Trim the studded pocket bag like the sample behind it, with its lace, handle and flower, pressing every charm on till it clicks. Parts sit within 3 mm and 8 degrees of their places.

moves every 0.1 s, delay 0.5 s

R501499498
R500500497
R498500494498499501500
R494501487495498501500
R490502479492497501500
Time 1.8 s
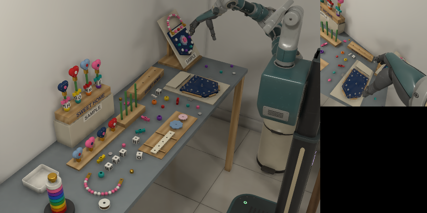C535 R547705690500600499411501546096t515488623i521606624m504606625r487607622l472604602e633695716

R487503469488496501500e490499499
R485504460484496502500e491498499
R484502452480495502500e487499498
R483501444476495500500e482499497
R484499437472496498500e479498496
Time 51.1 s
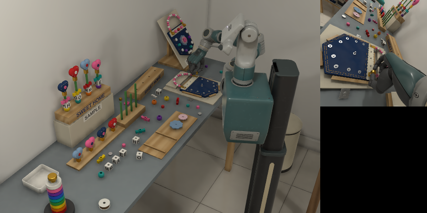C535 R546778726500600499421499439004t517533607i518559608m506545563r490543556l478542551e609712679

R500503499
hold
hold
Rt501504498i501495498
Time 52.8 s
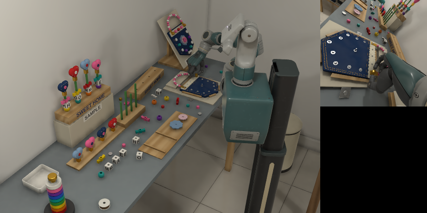C535 R546782727500600499421499439012t518528606i518564608m506544564r490542557l478541552e607712680

R500498499
R500503498t500502500
R499505498t500502500
R499508498t500503500
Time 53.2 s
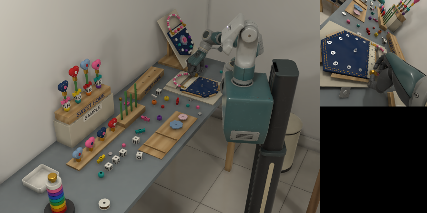C535 R546781727500600499421499439006t518531606i518562608m506543574r490540566l479539559e608712680

R500512499t500500499i500498500
R501516499500500499500t500502498i500497499m500500498r500500498l500500498
R501519500m500500497r500500497
R501518500m500500497l500500498
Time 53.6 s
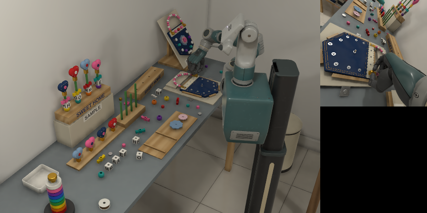C535 R546779728500600499421499439001t518534607i519557608m506544574r490540566l479539560e608712679

R500517499r500501498
Rt501501502i500496503
hold
R500515499
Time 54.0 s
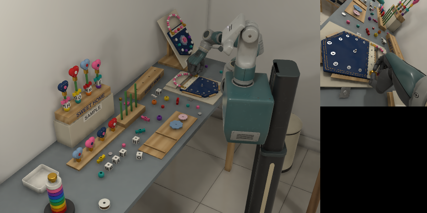C535 R546781727499600500421499439000t517535604i519556605m506544574r490540566l479539559e607712680

R500507499t501500503i500498504m500500501r500500501
R499498498t501496503i499503504m500500502r500500502l500500501
R495491493500499499500t500493504i498509504r500499503l500500502
R489485484500498500500t500492503i498511503m500500502r500500502
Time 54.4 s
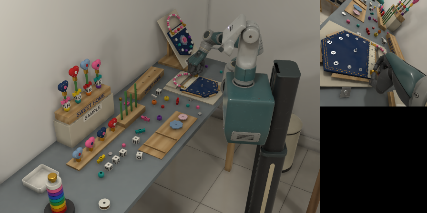C535 R546781728499600499420498440000t517536603i519557603m506544571r490541563l479539557e606712680

R482486469500496500500t500496501m500500502
R475491457500494500500i500502500r500500501
R471496452500493500500
R470498451500493500500e501502499
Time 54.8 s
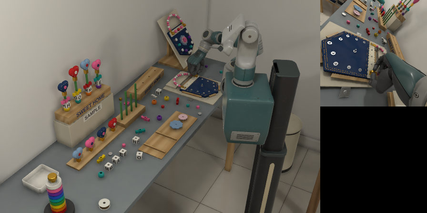C535 R546781727500600499421499439002t518533605i519557606m507544572r490541564l478539558e606712680

R470500451500493500500
R470500452500493500500
R470500452500493500500
R470499451500494501500
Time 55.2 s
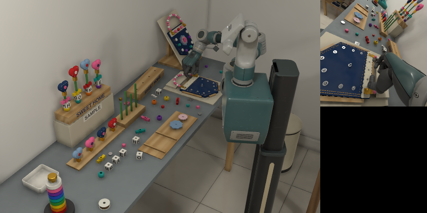C535 R537776714500600499425499434012t518528607i517566608m507544574r490540566l478539559e610711678

R470499451500494501500
R470500452499493500500
R470500452499493500500
R470499452500493500500
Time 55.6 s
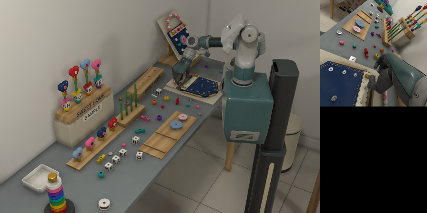C535 R524776694501600499432500426012t518528607i518566608m507544574r490540566l478539559e610711679

R470499451500493501500
R470500452500493501500
R471500452500494500500
R471499452500494500500
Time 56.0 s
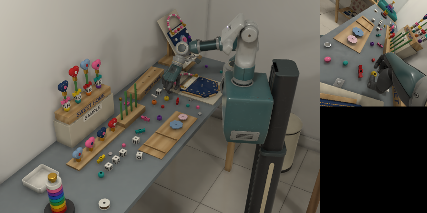C535 R511776674501600499440500420012t518528607i518566608m507544574r490540566l478539559e602710682

R471499452500493501500
R471499451500493501500
R471499452500493500500e449500496
R471499452500493500500e447499492
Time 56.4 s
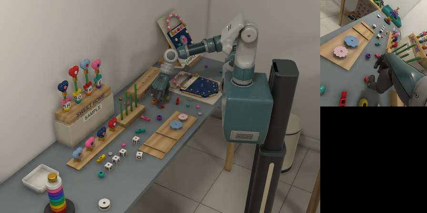C535 R499776657501600499447500415012t518528607i518566608m507544574r490540566l478539559e588709686

R471499452500493501500e449498489
R471500452499494501500e449499485
R471499452499494501500
R471500452500493500500
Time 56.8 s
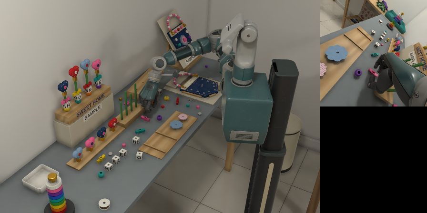C535 R484776634501600499457500410012t518528607i518566608m507544574r490540566l478539559e569711687

R471499452500493500500
R471500452500493500500
R471500452500494501500e456502467
R471500452500494501500e457501463
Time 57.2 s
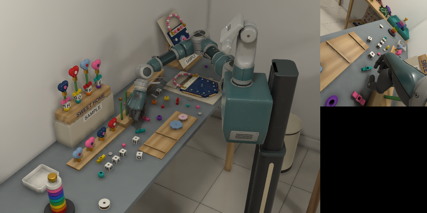C535 R471776615501600499466500406012t518528607i518566608m507544574r490540566l478539559e546710683

R472501455500494501500
R475504459500494501500
R479507465500495501500
R485511473500496500500
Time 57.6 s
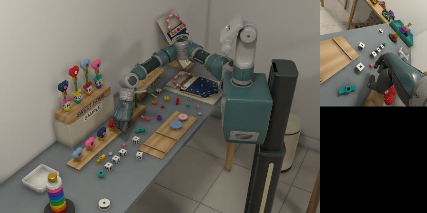C535 R458776595502600499476500403012t518528607i518566608m507544574r490540566l478539559e525711672

R492512484
R497511493500499501500
R500507498
hold
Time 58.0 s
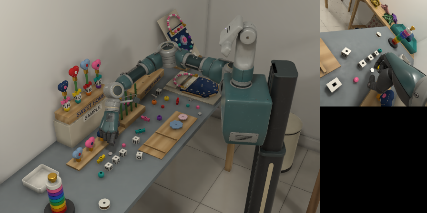C535 R446778577501600499485500401012t518528607i518566608m507544574r490540566l478539559e508712657

hold
hold
hold
R501500500
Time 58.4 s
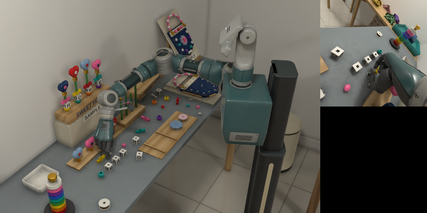C535 R442783571501600500488500401012t518528607i518566608m507544574r490540566l478539559e502717649

hold
R502500500
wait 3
R500505500
R500511501
R500514501
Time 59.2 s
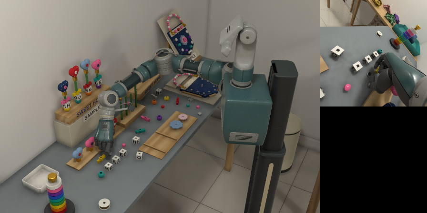C535 R442783571501600499488500401012t518528607i518566608m507544574r490540566l478539559e502717649

R501512500
R501509499
R501506499
R501503499
hold
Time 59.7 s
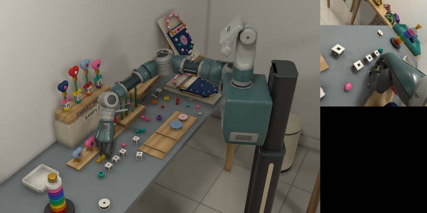C535 R442785572501600499488500401012t518528607i518566608m507544574r490540566l478539559e502718649

hold
Rt500503500i500497500
Rt500505499i500495500
hold
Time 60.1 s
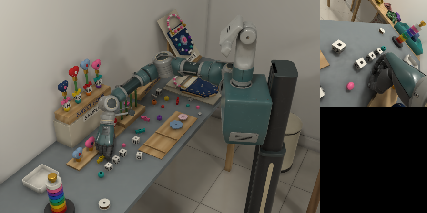C535 R442790572501600499488500401012t518528607i518566608m507544574r490540566l478539559e502721648

Rt500503500i501495500
Rt500498500i500499500
Rt500500499i501497498m500500499r500500499
Rt500503498i500496497m500500497r500500497l501500497
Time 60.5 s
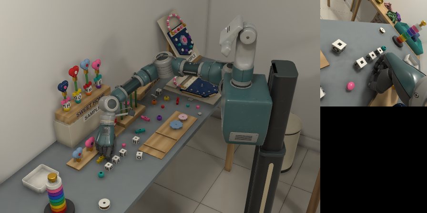C535 R442790572501600499488500401010t518529607i518565608m507544574r490540566l478539559e502721648

Rt501505497i501495497
Ri501496498m500500497r500500497
Rt500504499i501495499m500500497r500500497l501501498
Rt499502499i500497499m500500497r500500497l500500498
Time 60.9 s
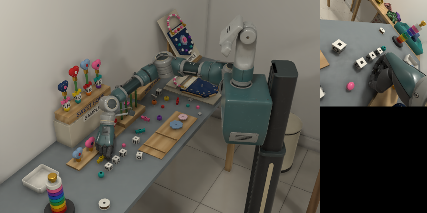C535 R442790572501600499488500401006t518531607i518562608m507544574r490540566l478539559e502721648

Rm500500497r500500497l500500498
R500499499m500500497r500501498l500501498
R500494499l500501499
R502487500
